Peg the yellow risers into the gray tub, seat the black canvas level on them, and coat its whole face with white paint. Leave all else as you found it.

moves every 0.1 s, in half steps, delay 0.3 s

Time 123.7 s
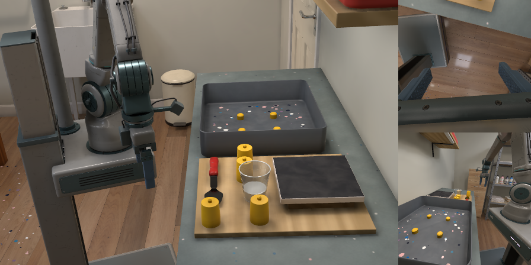C527 R459646482500600500527500404110e440545557

hold
B495500500
B482500500
B466500500
B454500499
B452500499
B458500499
B472500500
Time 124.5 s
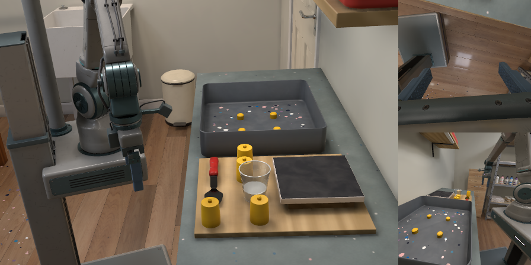C527 R447646478499600500527500404110e428545553

B488500500
hold
hold
hold
hold
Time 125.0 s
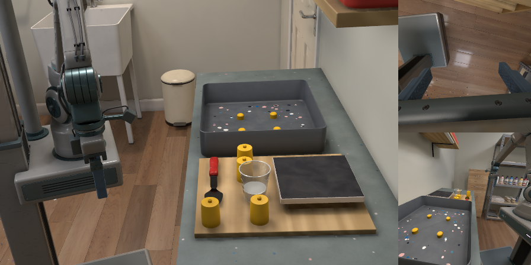C527 R435646475500600500527500404110e416545549

hold
R504500501500500500497
R522502503500498500500
R548504504500494500492
R576506504500492500500
R594506506500490500488
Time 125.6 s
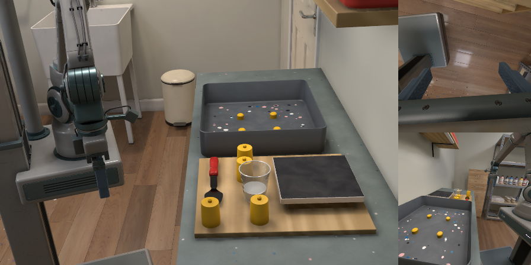C527 R436646475500600500527500404110e417545549

R603508507500490500500
R605508508500490500495
R605508507499490498500
R605508507499490498494
R605508508502488499500
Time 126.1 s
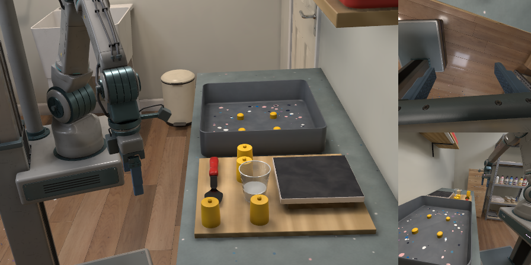C527 R458648476499600500535500406091e428549547

R605508508502488499495
R605508507499490498500
R605506507499490498494
R603506509500488500500
R605508508500488500495
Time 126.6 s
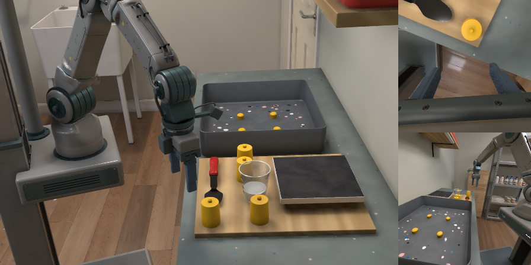C527 R486650478499600500544501410080e442557543

R605508507499490498500
R600508506499490498497
R583506506499492498500
R559506504499494498500
R530502502
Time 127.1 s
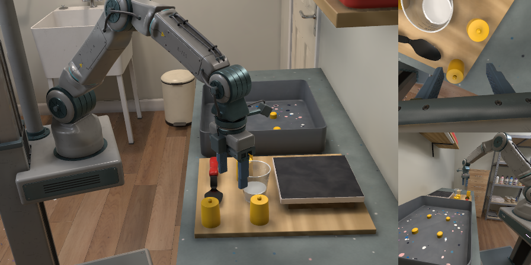C527 R514652479500600500553500415066e457570539

hold
hold
hold
R500500500
R500502500
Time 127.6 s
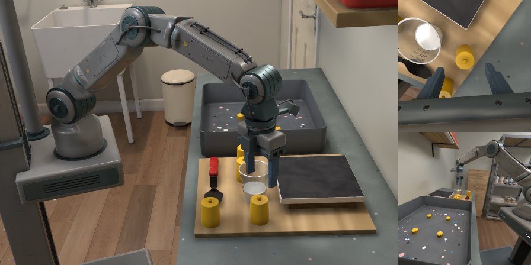C527 R525653480500600500556500417066e461575537

R499516498
R499536496
R498558494
R495572493e519524493
R496574495
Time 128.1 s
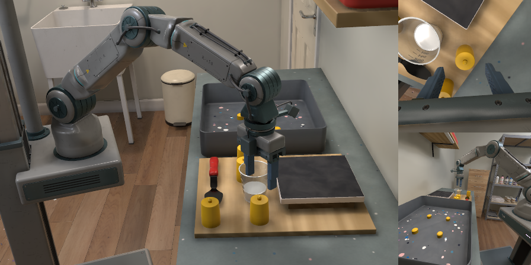C527 R525656479500600500556499417066e462576537

R500566500
R498554501
R498544501
R500524500
R500508500
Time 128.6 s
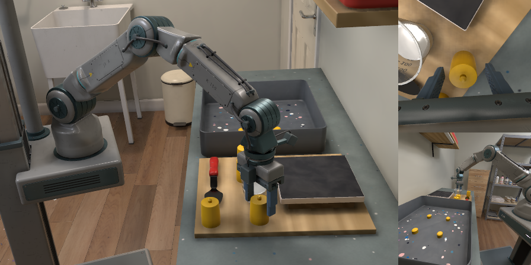C527 R525674479500600500556500417066e466582535

hold
R500500500501500502460
R500498500501500502460
R500500500500500500460
R498500501500500500490
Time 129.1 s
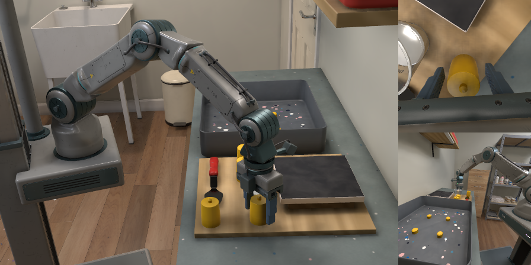C527 R525677479500600500556500417061e467583534

R500500500500500500490
R500500500500500500490
hold
hold
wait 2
R500474500
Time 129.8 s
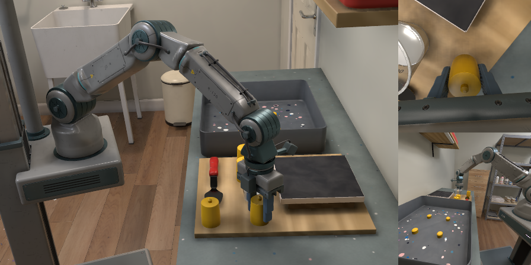C527 R525677479500600500556500417044e467583534

R500448500
R500418500
R501402502
R504396516
R507404536
R513428565
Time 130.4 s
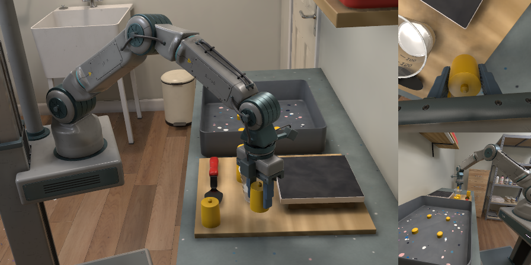C527 R525662479500600500556500417044e463578536

R518456589
R519482604
R520494608
R520500608
R520500608e497482556
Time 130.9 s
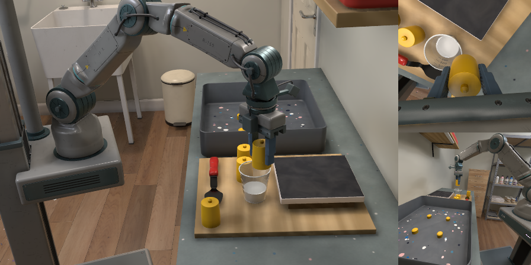C527 R528645497500600500556500417044e459568548

R520498608e497486556
R520500608
R519500606
R520500608
R520498608
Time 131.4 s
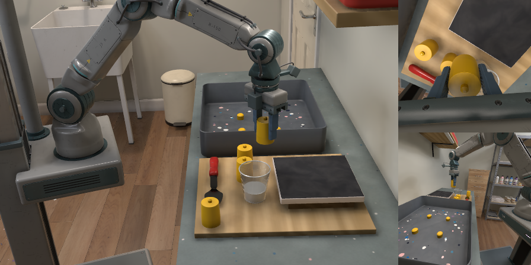C527 R534645526500600500556500417044e458563562

R520498608
R520498608
R520500608
R519500606
R519500606
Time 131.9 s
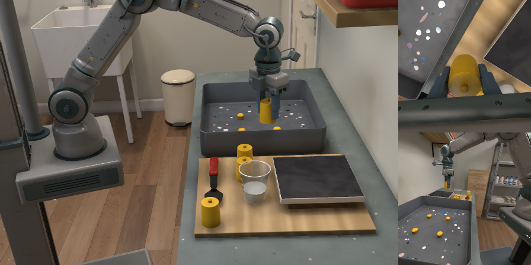C527 R540645554500600500556500417044e457562574

R520502608
R520506608
R519510606
R519514606503500501500
R519518606
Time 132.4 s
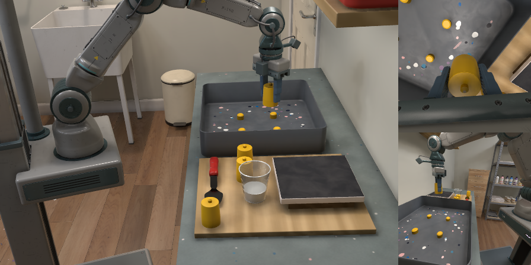C527 R546646583500600500556500417044e460566585

R521520605
R521522603
R519524599
R516520584
R510514562
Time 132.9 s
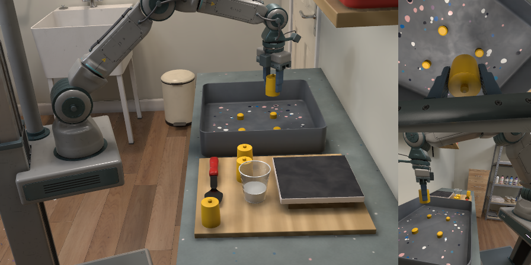C527 R551651611500600500556500417044e466575597

R505506532
hold
R501500497500500500500
R499500498
R500504500
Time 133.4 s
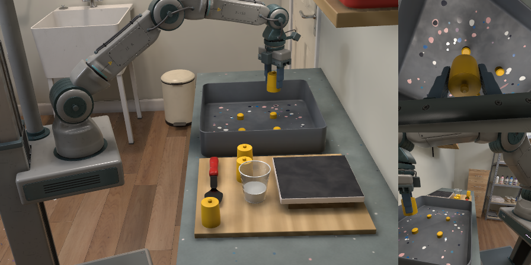C527 R554654625500600500556500417044e470583603

R499522498e500506511
R501546496e504510511
R501572496
R501586496
R501576496
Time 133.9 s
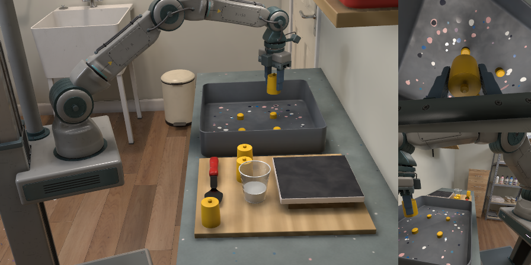C527 R554659625500600500556500417044e470584604

R500556500
R500536500
R500528500
R501526497
R501524497
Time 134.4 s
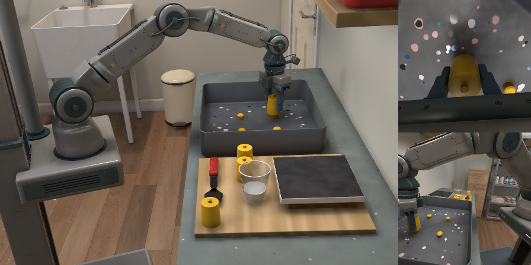C527 R554676624500600500556501417044e473589605

R501514497
hold
R501508497498500501500
hold
R501506497500500500522
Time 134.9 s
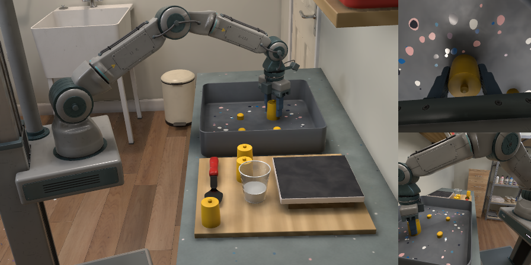C527 R554680624500600500556500417044e474590606

R501504497
R500496500
R498470501
R500446500
R501420496
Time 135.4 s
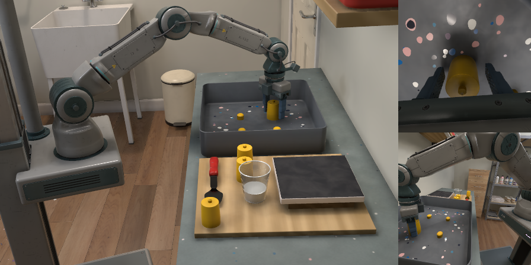C527 R554680624500600500556500417066e474590606

R495406487
R484414461500498500500
R473438431
R465464410500496500500
R463480403
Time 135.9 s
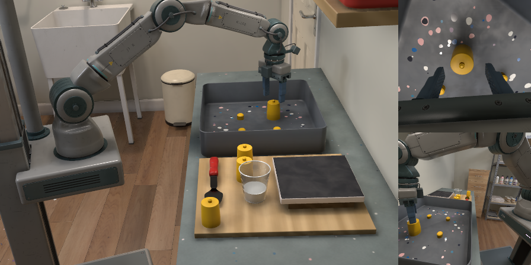C527 R553661620500600500557500418066e469581602

R461488399499496503500
R460492397499496503500
R460494397500494500500
R459494398
R461494399500496500500
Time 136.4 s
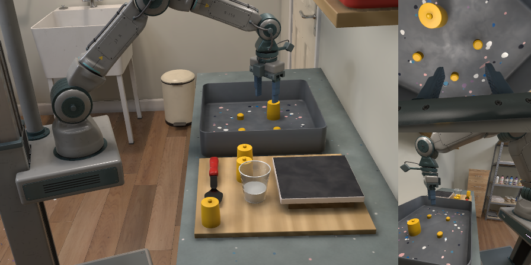C527 R542655595500600500559500420066e460566590

R461498399498496501500
R460500397498496501500e475480467
R460498397500496500500e478482468
R461498399500496500500
R461500399500496500500
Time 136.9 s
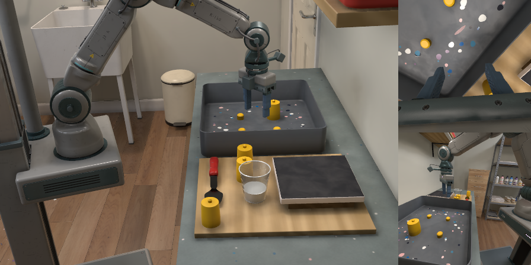C527 R531654567500600500563500422066e452558579

R460500397500496500500
R460500397498496501500
R460500397498496501500
R461500399500496500500
R460500397500496500500
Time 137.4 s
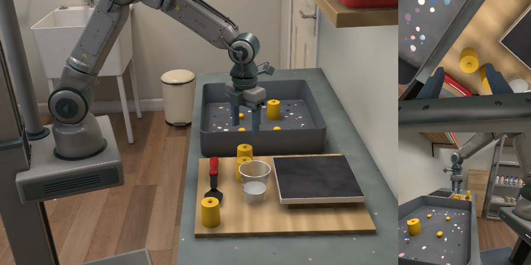C527 R520654540500600500566500425066e448555569

R460502397500496500500
R461506399500496500500
R461506399498496501500
R461506399498496501500
R461508399500496500500
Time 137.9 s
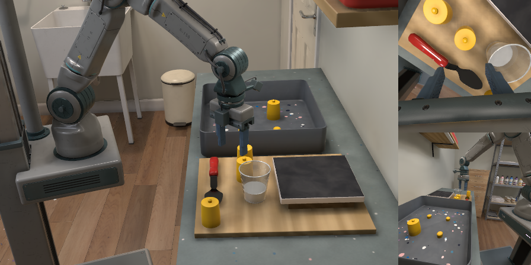C527 R509654513500600501569501427066e446555557

R460512397499496498500
R462510401499496498500
R467508421500496500500
R476506441
R488504468
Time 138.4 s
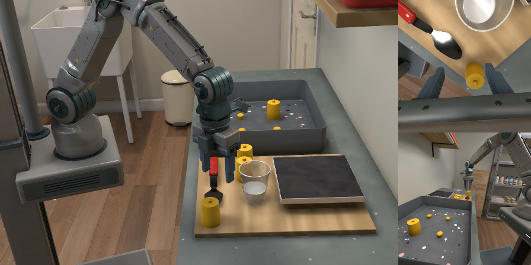C527 R499657486500600500572500430066e446559544

hold
hold
hold
hold
hold
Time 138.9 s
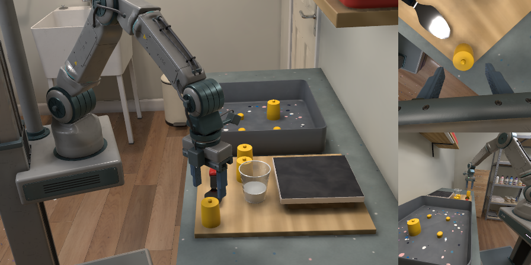C527 R495658478500600500572500431066e446561540

R501526502
R499552503
R499574503
R501578502
R501572502e528528488
R498560501
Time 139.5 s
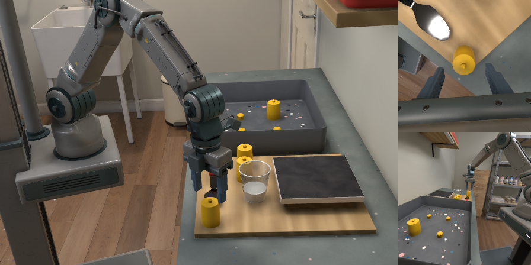C527 R495665479500600500572500431066e448563538

R498534501
hold
hold
R500498500500500500460
R500500500500500500460
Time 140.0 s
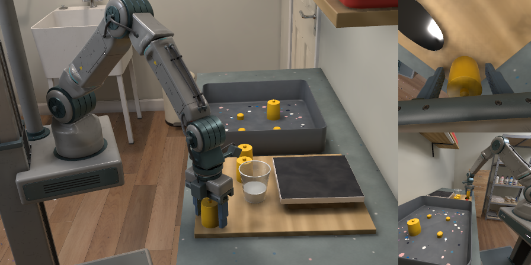C527 R495680479500600500572500431066e453569535

R500500500500500500460
R500500500500500500490
R500500500500500500490
R500500500500500500490
hold
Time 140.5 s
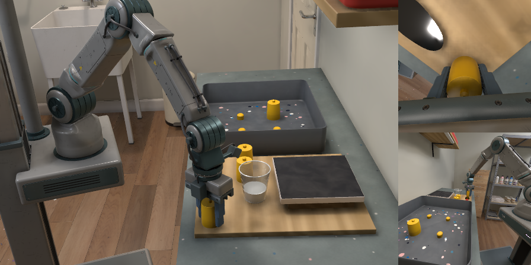C527 R495680479500600500572500431044e453568535

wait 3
R501478504
R506452511
R515432531
R525426552
R532424565
R531424567
R534426569
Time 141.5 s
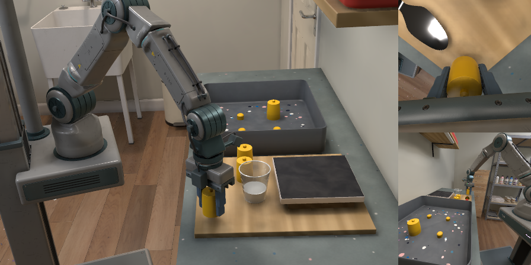C527 R498669483500600500572500431044e449562542

R535430572
R537438578
R538448582
R542462587
R546474592
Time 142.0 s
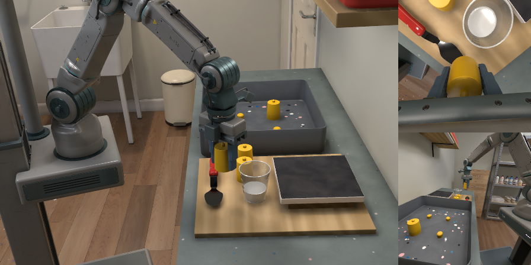C527 R507650502500600500572500431044e444555554

R546486596
R546494596
R546498596
R548500595
R546502596
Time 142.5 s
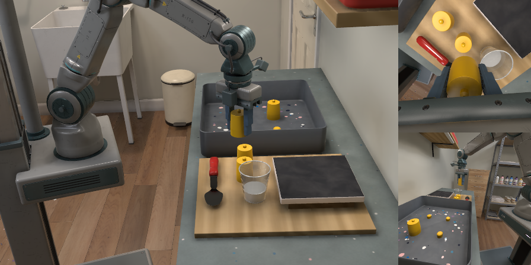C527 R519642526500600500572500431044e445554563

R546502596
R546504596
R548508595e531522540
R547514594e536526540
R544522592e537530538
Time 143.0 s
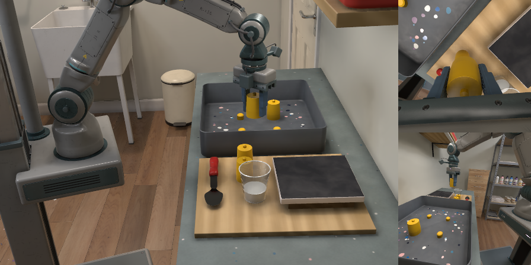C527 R531642551500600500572500431044e451557572

R544530591
R544536591
R543540589
R541542583
R533536567
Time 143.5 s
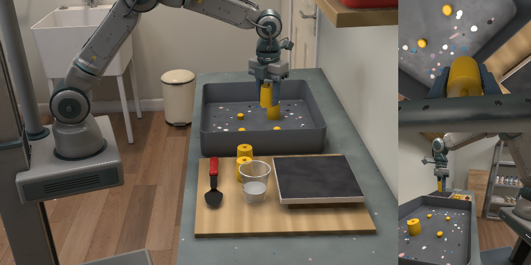C527 R544648576500600500572500431044e461566582

R523526551503498501500
R512512528
R503504509500500500500
hold
hold
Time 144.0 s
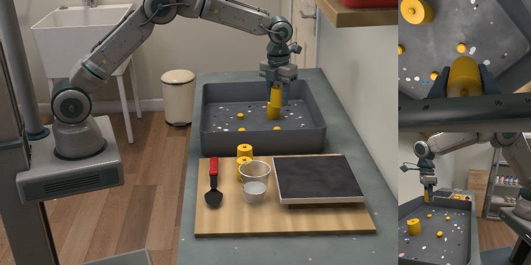C527 R553657594499600501573501431044e469575589

R501500497
hold
R500512500
R498534501
R499560503
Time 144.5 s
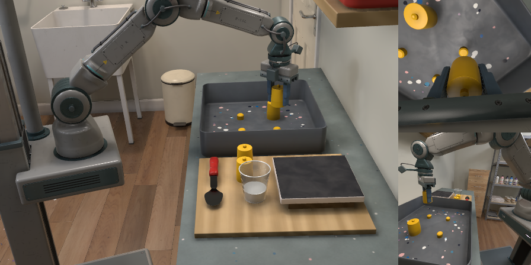C527 R553657595500600500572500431044e469575589

R499580503
R499580503
R498564501
R498544501
R500532500
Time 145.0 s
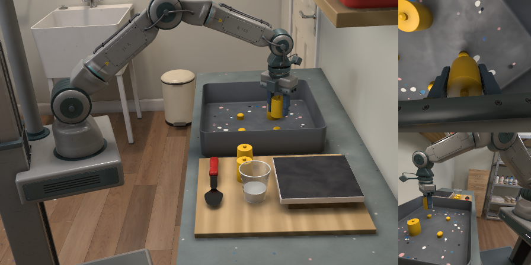C527 R553671595499600500572501431044e472580590

R500526500
R501526497
R501518497
R501510497
hold
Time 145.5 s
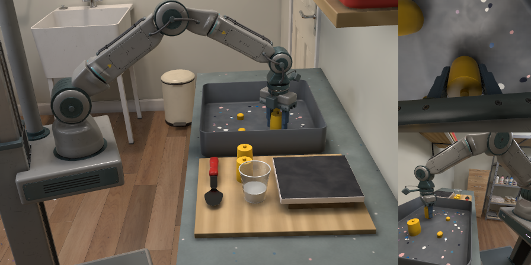C527 R553681596499600500573501431044e475584590

hold
R501504497500500500521
R501498497
R499478498
R498452501
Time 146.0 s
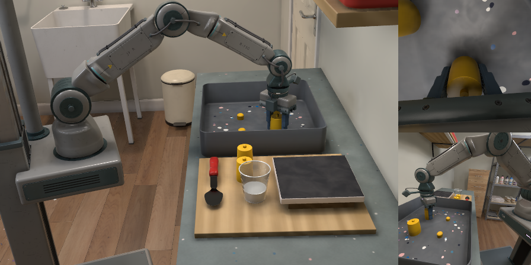C527 R553682595500600500572500431050e475584591

R498426501
R499410496
R492410477e471460491
R479424454
R468454431
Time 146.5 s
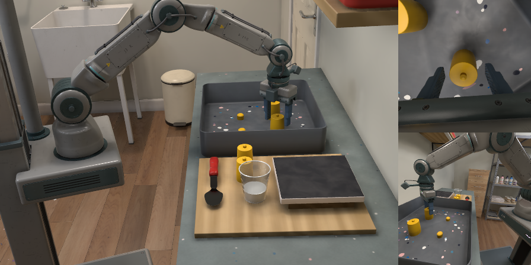C527 R553668595500600500572500431066e471578589

R461482412500498500500
R459496404
R457500405500498500500
R458500407
R458500407
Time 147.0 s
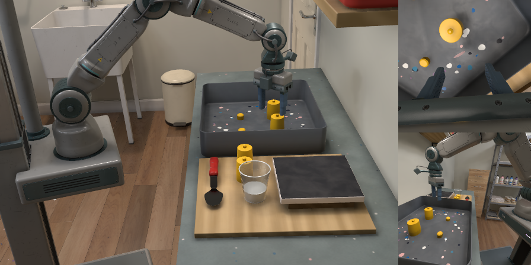C527 R544658576500600500573500432066e462567581

R458500407500498500500
R458500407
R459498404
R457500405498498501500
R458500407
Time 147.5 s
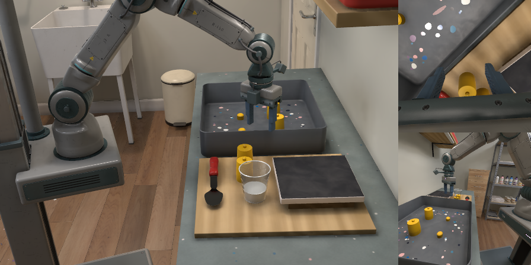C527 R532658551500600501574500433066e456561571

R460500413
R469500426
R476500445
R487500471
hold
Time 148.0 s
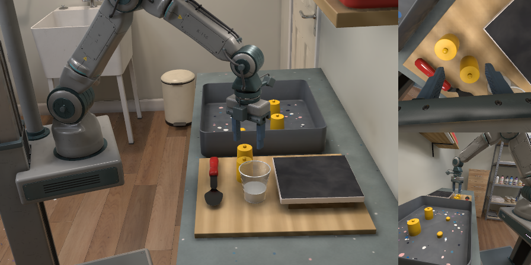C527 R521658528500600500575500434066e451558561

hold
hold
R501520502
R501544502
R501564502e528522500
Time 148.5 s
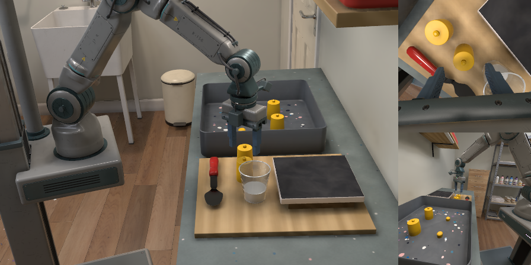C527 R520658524500600500575500434066e451558560

R501572502
R501566502
R500552500
R497528499
R500508500
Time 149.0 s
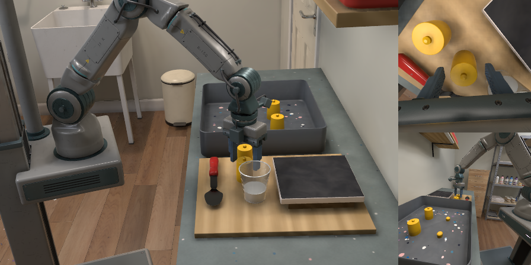C527 R520673525500600500575500434066e457563559

hold
R500500500500498500460
R500500500500498500460
R500500500500500500460
R500500500500500500490
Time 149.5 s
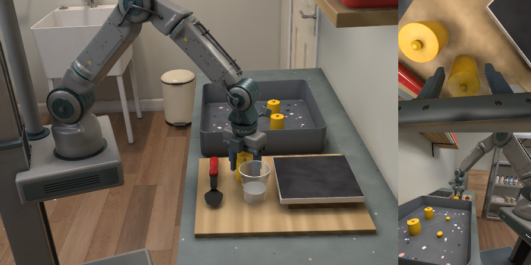C527 R520677524500600500575500434066e459565558

R500500500500500500490
R500500500500500500490
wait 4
R500474500
R501446502
R499418504
R499406515
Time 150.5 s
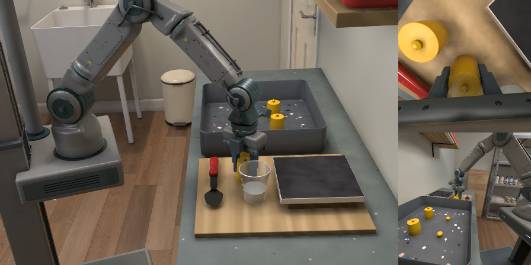C527 R520677524500600500575500434045e458564558

R502420546
R503448580
R505476602
R506490609
R504498611
